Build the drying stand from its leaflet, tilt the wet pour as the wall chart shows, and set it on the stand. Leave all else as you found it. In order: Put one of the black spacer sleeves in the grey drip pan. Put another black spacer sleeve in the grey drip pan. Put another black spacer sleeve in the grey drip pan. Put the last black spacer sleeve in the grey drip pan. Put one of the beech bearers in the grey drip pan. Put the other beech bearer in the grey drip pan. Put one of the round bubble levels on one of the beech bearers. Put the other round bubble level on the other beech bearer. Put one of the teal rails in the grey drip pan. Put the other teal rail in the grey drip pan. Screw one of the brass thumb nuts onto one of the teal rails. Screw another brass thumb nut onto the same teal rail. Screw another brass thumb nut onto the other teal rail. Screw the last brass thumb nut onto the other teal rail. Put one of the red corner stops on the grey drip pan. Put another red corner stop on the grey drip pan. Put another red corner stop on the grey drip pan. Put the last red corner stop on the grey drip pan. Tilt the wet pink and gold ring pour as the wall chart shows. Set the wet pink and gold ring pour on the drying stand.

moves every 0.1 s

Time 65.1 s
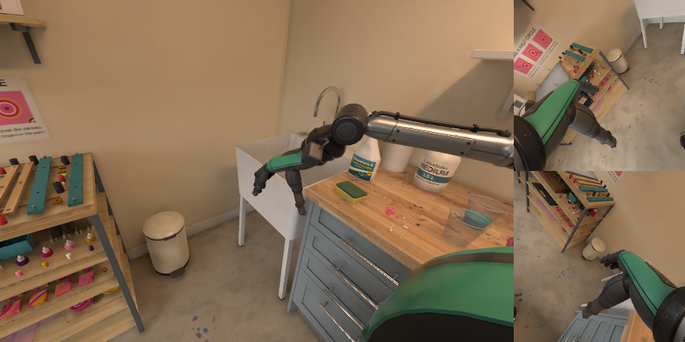C529 R519571351500600500418500558096t515488623i521606624m504606625r487607622l472604602e613524295 L384571256500600500525500403096t515512623i521394624m504394625r487393622l472396602e404525150 E465525

B517500500
B515500500
B513500500
B511500500
B509500500
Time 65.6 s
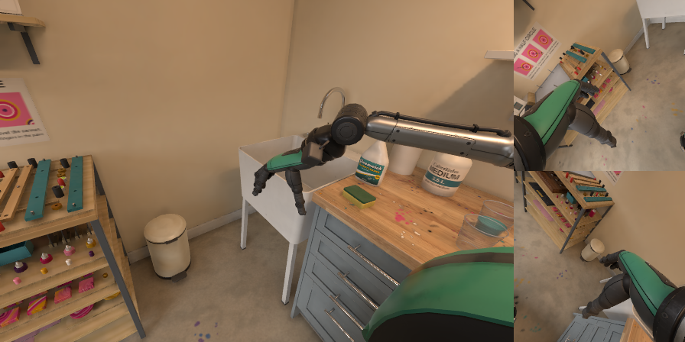C529 R519571351500600500418500558096t515488623i521606624m504606625r487607622l472604602e613524295 L384571256500600500525500403096t515512623i521394624m504394625r487393622l472396602e404525151 E465525

B507500500
B505500500
hold
B502501500
B503503500
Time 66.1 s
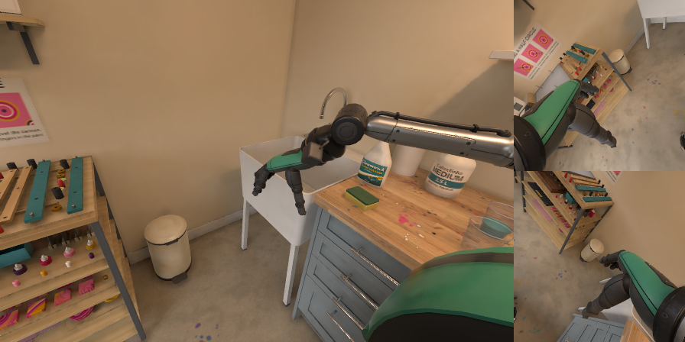C529 R519571351500600500418500558096t515488623i521606624m504606625r487607622l472604602e613524295 L384571256500600500525500403096t515512623i521394624m504394625r487393622l472396602e404526150 E465525

B507509500
B511515500
B517522500
B522527501
B526533500
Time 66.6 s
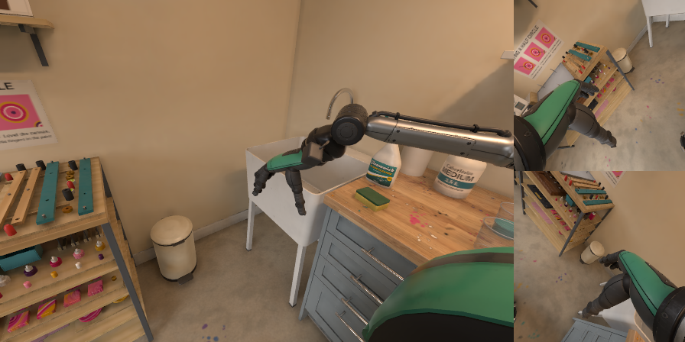C529 R519571351500600500418500558096t515488623i521606624m504606625r487607622l472604602e612524295 L384570257500600500525500403096t515512623i521394624m504394625r487393622l472396602e403526151 E465525

B530538500
B534544500
B537548500
B540551500
B543553500
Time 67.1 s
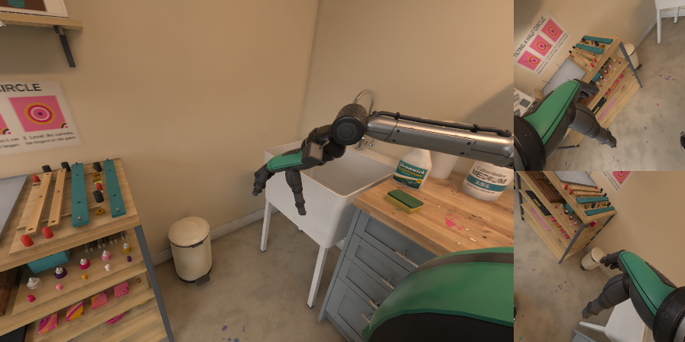C529 R519571351500600500418500558096t515488623i521606624m504606625r487607622l472604602e613524295 L384571257500600500525500403096t515512623i521394624m504394625r487393622l472396602e404526151 E465525

B544556500
B545557500
B546558500
B546558500
B545558500
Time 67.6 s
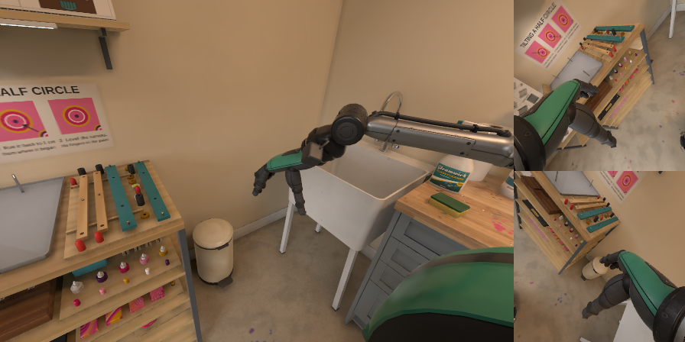C529 R519571351500600500418500558096t515488623i521606624m504606625r487607622l472604602e613524295 L384571256500600500525500403096t515512623i521394624m504394625r487393622l472396602e404525151 E465525

B544556500
B542553500
B539550500
B537547500
B534543500
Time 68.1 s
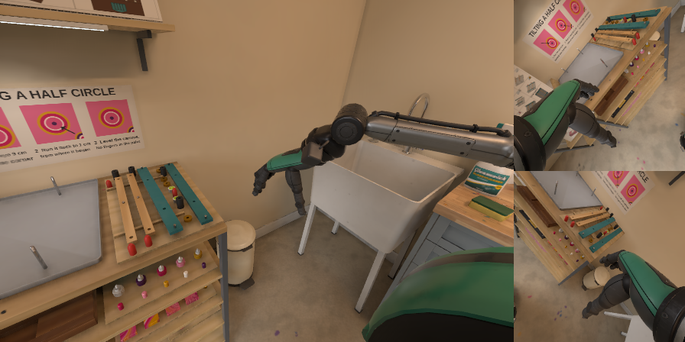C529 R519571351500600500418500558096t515488623i521606624m504606625r487607622l472604602e613524295 L384571256500600500525500403096t515512623i521394624m504394625r487393622l472396602e404526151 E465525

B530537500
B525532500
B521527500
B516521500
B511514500
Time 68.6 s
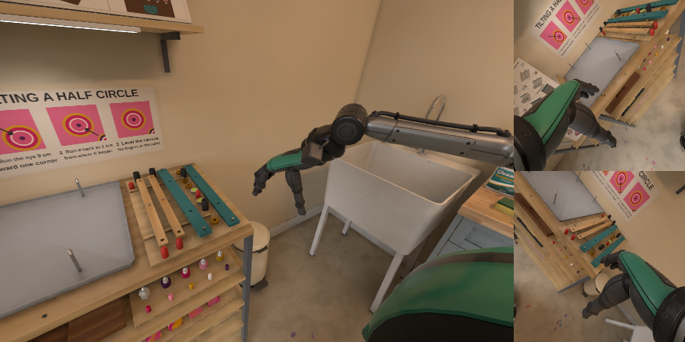C529 R519571351500600500418500558096t515488623i521606624m504606625r487607622l472604602e613524295 L384571256500600500525500403096t515512623i521394624m504394625r487393622l472396602e405525151 E465525

B506508500
hold
hold
hold
hold
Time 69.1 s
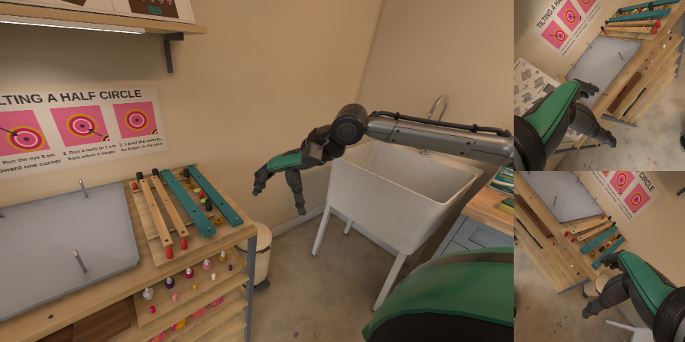C529 R519571351500600500418500558096t515488623i521606624m504606625r487607622l472604602e613524295 L384571256500600500525500403096t515512623i521394624m504394625r487393622l472396602e404526151 E465525

hold
E502501
E518512
E545529
E569545
